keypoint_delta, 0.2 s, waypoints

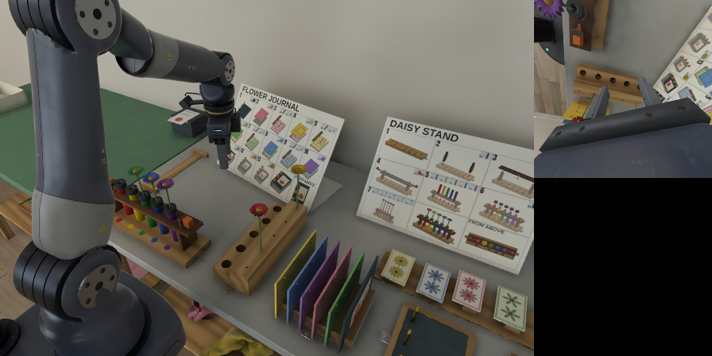R -114 477 729, 1 100 1, 1 -1 100, 54. Base. Camera 727, -1 60 80, 100 2 0

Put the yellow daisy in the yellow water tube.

R553498499500500502503500501 B500500500
